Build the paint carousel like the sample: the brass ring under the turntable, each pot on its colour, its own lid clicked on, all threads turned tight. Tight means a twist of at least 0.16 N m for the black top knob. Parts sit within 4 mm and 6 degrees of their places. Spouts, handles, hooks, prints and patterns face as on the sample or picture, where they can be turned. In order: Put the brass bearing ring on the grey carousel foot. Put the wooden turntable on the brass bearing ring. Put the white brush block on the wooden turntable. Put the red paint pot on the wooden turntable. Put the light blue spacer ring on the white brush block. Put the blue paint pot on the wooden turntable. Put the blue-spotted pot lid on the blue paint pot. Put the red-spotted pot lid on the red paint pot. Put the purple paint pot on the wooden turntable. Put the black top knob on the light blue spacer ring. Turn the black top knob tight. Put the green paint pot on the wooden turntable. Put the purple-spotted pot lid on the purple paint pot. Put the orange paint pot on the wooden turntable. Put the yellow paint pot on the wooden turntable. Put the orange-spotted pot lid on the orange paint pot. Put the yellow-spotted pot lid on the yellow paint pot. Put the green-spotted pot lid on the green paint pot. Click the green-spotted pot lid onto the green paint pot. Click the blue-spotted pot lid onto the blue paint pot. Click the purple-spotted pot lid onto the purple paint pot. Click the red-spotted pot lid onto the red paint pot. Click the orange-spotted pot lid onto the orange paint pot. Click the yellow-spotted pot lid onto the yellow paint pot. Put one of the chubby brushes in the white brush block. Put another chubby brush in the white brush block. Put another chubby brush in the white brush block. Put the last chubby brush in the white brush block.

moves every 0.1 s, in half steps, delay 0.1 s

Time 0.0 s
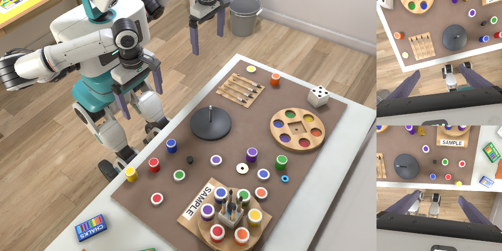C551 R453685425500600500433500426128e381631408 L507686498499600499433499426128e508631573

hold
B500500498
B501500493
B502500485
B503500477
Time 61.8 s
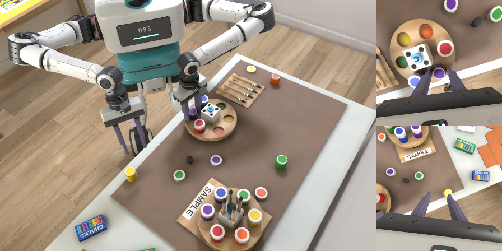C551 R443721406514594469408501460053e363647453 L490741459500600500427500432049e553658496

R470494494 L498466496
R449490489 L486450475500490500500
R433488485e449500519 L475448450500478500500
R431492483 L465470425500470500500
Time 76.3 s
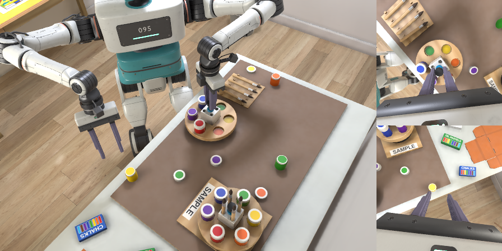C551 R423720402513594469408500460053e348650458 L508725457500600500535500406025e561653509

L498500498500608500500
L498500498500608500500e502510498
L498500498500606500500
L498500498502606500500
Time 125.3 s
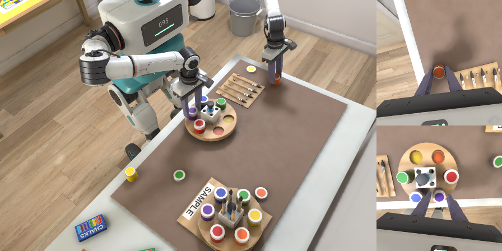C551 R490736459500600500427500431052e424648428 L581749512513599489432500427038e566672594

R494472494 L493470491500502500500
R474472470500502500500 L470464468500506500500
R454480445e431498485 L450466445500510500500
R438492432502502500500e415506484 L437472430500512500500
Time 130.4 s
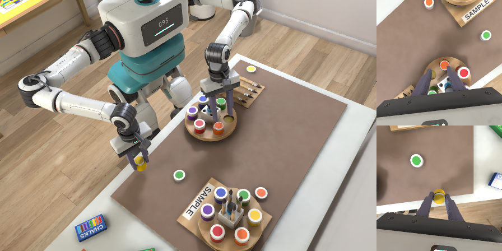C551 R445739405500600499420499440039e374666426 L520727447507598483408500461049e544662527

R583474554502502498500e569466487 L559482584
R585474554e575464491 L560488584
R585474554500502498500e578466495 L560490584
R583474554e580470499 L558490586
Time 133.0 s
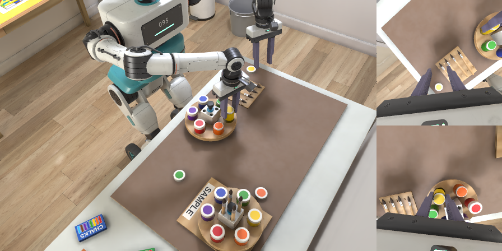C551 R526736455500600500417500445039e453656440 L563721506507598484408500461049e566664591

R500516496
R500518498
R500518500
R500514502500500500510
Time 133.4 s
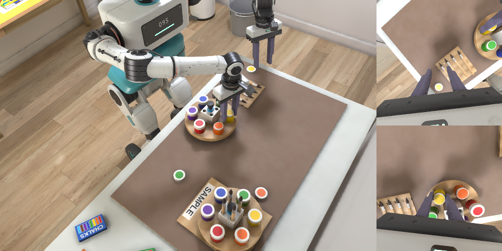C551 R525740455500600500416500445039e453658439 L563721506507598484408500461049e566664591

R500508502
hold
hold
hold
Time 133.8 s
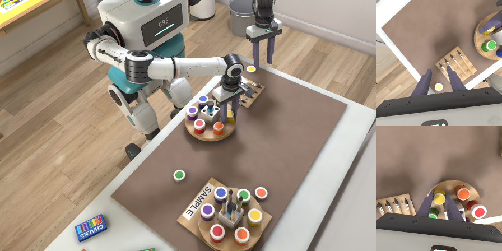C551 R525741455500600500416500445045e454659439 L563721506507598484408500461049e566664591

hold
R500498500 L500502502500500500507
R500486500 L497508510502498500500
R502468496498500498500 L497516522504494502500
R507450478494500496500 L491530540506490502500
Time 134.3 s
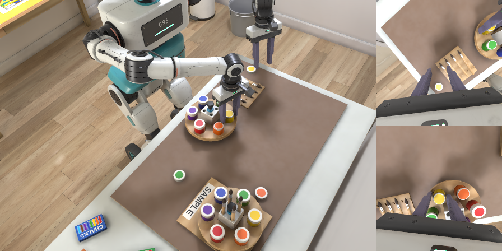C551 R525740455500600500416500445049e453658439 L563722507507599484408500460049e566665592

R513444457488498493500 L486544555508486505500
R521462429485498489500 L485552567510484505500
R530486408483498487508e492492497 L485558571512484507500
R533506398481498487500 L483558567512484507500
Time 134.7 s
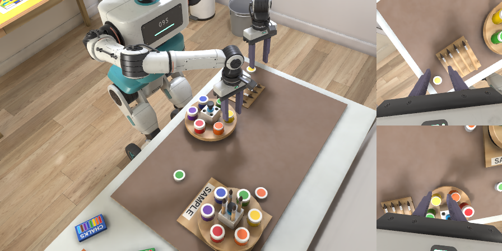C551 R528730446505600493417500445049e451654439 L560731519505599490413500451056e565669599

R533514398479498487500 L486556563512484507500e490512535
R531518400479498487500 L489548549510486505500e492510530
R531520400479496487500 L492542534506490504500
R533522400481496485500 L495532518504494504500
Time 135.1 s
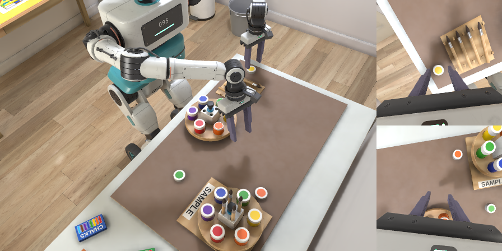C551 R535732423515597478418500443057e451656438 L557743532502600499419500441056e563672608

R531522400481498485500 L497522508
R531520400479498485500
R533520402479498485500
R533524404481498487500 L502500498
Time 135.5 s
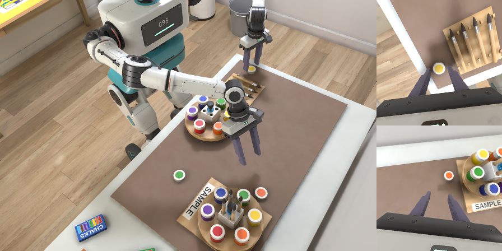C551 R542737401526590465419500441057e451663436 L557748535500600500421500439056e562674609

R530524410481498487500
R525524424483498487500
R520524439487498489500
R514524467492498493500
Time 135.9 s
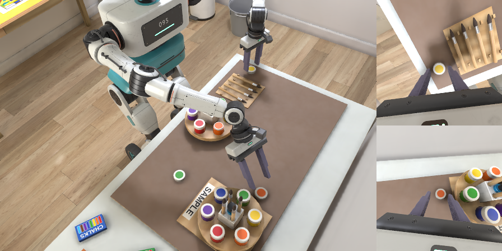C551 R548742381534582454420500440057e455672437 L557748534500600500421500439056e563674609

R507522488496498496500
R502512496
hold
hold
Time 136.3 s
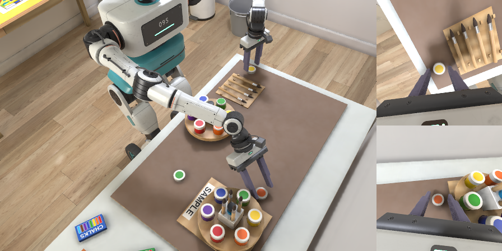C551 R549746377537579452421500439057e456677438 L557748534500600500420500439056e563674609

hold
hold
R502514500
R504526500498500500500
R504528502
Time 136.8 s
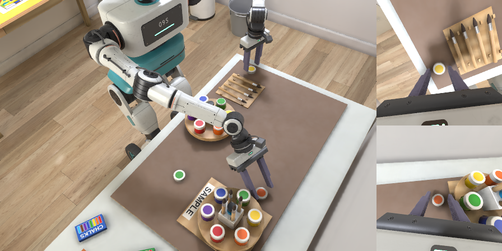C551 R550747377538579451421500439057e457678439 L557748534500600500420500439056e563674609

R502520502
R500510500
hold
hold
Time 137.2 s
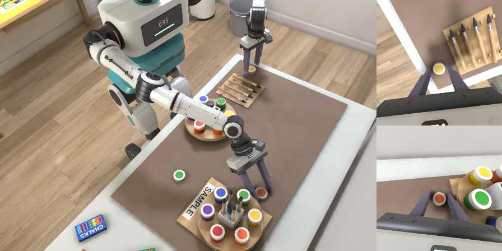C551 R550752377538579451421500439057e458681440 L557748534500600500420500439056e563674609

R498500500500500500460
R498500500500500500460
R500500498500500500460
R502500500500500500460
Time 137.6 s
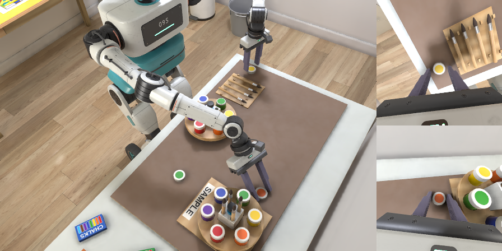C551 R550752377538579451421500439042e457681439 L557748534500600500420500439056e563674609

R500500502500500500490
R500500500500500502490
R500496498500500500490
R500486504
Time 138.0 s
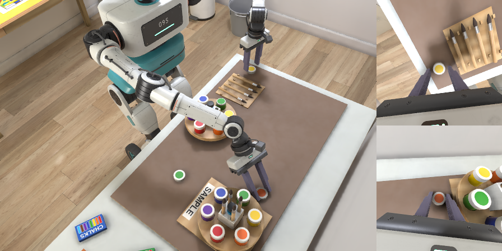C551 R550752377537579451421499439042e458681440 L557748534500600500421500439056e563674609

R496470506500502500500
R484462527
R473462550
R461462568500502500500e456422475
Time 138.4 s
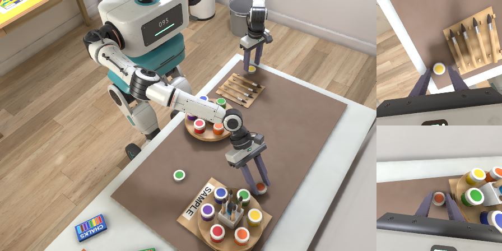C551 R548745381537578450420500440042e455675437 L557748534500600500421500439056e563674609

R455466579502504500500e457426483
R450470585502504502500e455448483
R452472587502504502500
R452472587
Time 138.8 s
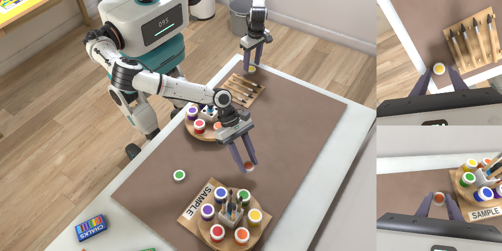C551 R538738398536578450419500442042e444660432 L557748534500600500421500439056e563674609

R454472587502502500500
R452472587502504500500
R452474587500504502500
R452476587500504502500
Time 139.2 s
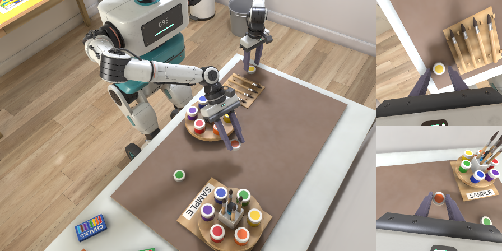C551 R528731417535578449418500443042e438651432 L557748534500600500421500439056e563674609

R454480587
R459486577e501470518
R466496564502504502500
R479508541
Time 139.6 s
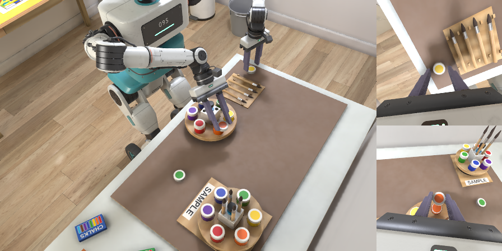C551 R518728435534578448417500445042e436643435 L557748534500600500421500439056e563674609

R491518519
R498516506500500500500
hold
hold
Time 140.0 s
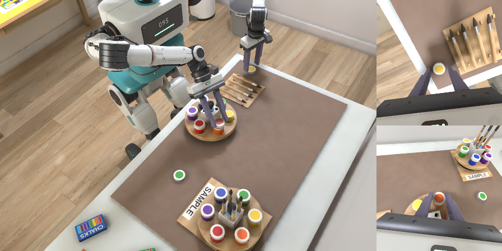C551 R516730439533579448416500446042e438643436 L557748534500600500420500439056e563674609

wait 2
R498506498500498500500
R498512498 L500502500
R498514498 L500512500500498500500
R500512500 L500524500
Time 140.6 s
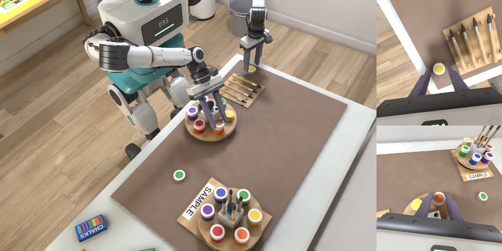C551 R516732439534579448416500445042e438644436 L557748534500600500421500439056e563675609

R500510500 L500526500
R500508500 L500520500
R500506500
L500504500
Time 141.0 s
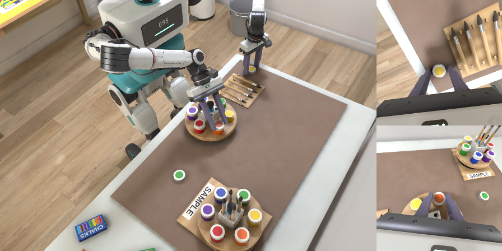C551 R516734439534579448416500445042e439645435 L557753534500600500421500439056e563676608

hold
R500500500500500500510 L500500500500500500460
L500500500500500500460
L500500500500500500460
hold
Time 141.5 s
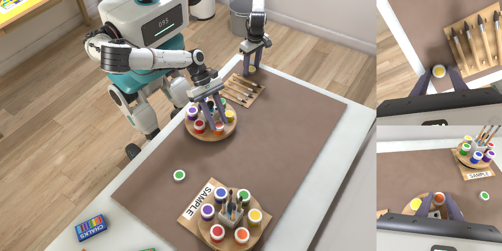C551 R516734439534579448416500445042e439645435 L557753534500600500421500439056e563676608

L500500500500500500490
L500500500500500500490
R500498500 L500496500500500500490
R500484500 L498484498
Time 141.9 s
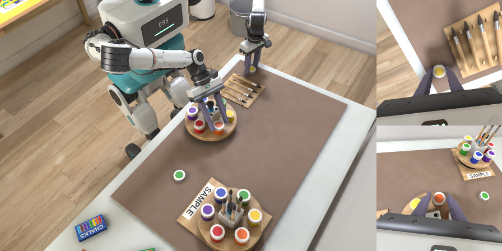C551 R516734439534579448416500445052e439645435 L557753534500600500421500439041e563676608

R496470496504498502500 L497470490
R478466476512496507500 L487462461500498498500
R459470455519492511500 L474458432e521472429
R446492438523488516500 L466462414500498500500e520470407
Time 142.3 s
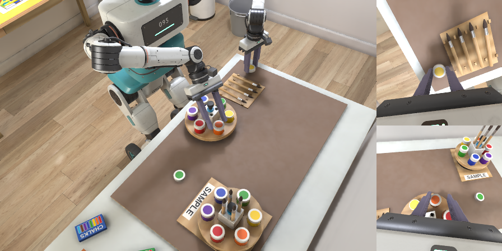C551 R513728435532583454418500443052e433643434 L555747529500600500422500438041e564674605

R439514430525488520504 L464468407500496500500e515474399
R437530428525488520500 L464474405e507478396
R435536429523488520500 L464476403498496500500
R435538429523488522500 L464476403
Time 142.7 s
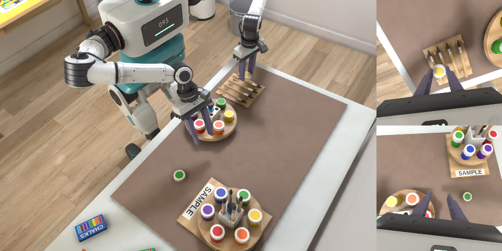C551 R499731420523593473423501436052e414648426 L547740508501600501423501436041e567668582

R437538430523488522500 L462478403498498502500
R436538432521488521500 L464478403498496502500
R438540436519488521500e499524492 L464476405498496500500
R450538445515490519500 L464476405
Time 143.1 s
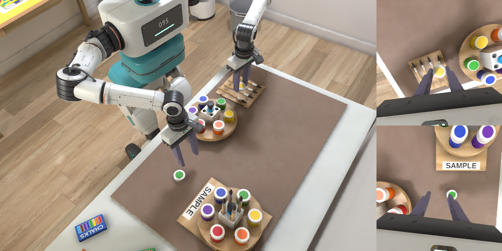C551 R485740405510599491429501430056e406657422 L539735487500600501425500434041e564665560

R463534457511492515500 L464478403498498500500
R478530476507496511500 L464480405498496500500
R489522489 L464484407498496498500
R496510498500500502500 L469492420
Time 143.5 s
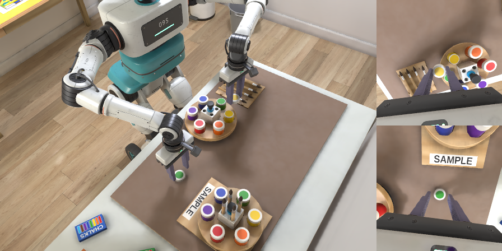C551 R478747397500600500432500426056e408661421 L530730466500600501426500432041e554664540

L476500436498498500500
R502500500 L489512461
L497518486
L500514498
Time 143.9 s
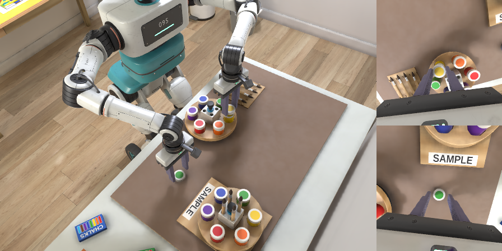C551 R477748397500600500432500426056e409662420 L526731454500600501427500431041e544665527

hold
hold
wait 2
L500506500e498492500
R500502500 L498512500e500500500
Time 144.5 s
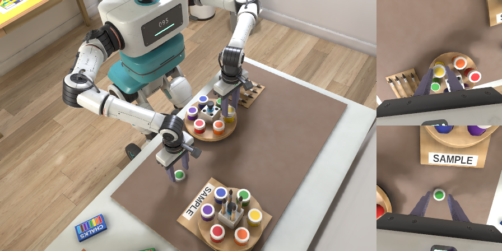C551 R478748397500600500432500426056e409662420 L526732454500600500427500431041e544665527

R500514500 L498512500e502504502
R498524500 L500512500
R498524500 L500510500
R498520500 L500510502
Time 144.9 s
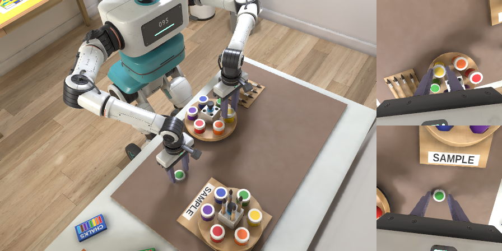C551 R478751397500600500432500426056e409663420 L526734454500600500427500431041e544665527

R500512500
hold
hold
R500500500500498500460 L500500500500500500511
R500500500500498500460
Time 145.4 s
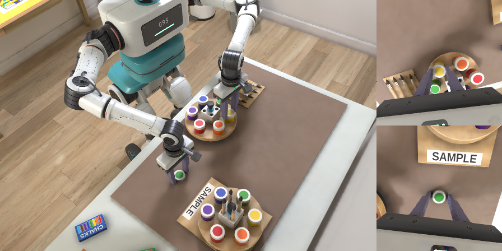C551 R477753397500600500432500426056e409664420 L526736455500600500427500431041e545666527

R500500500500500500460
R500500500500500500460
R500500500500500500490
R500500500500500500490
R500490502500500500490 L500492500
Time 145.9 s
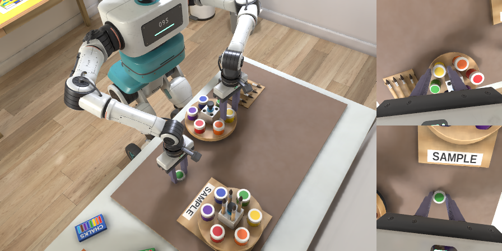C551 R477753397500600500433500426042e409664420 L526736455500600500427500431052e545666527

R502474502 L500478500
R515454511 L507468516
R536438526500498500500 L517464545
R557432542 L527466572
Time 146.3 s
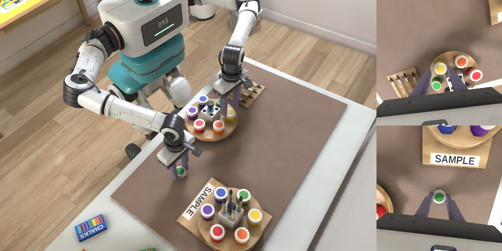C551 R480746399500600500433500426042e409662420 L527731457500600500427500431052e545664528

R568440555500498500500e553468516 L530472586
R574452561500498500500e561470520 L532478590
R574460567502496500500e563476522 L532482590
R571462573e561480524 L534484592
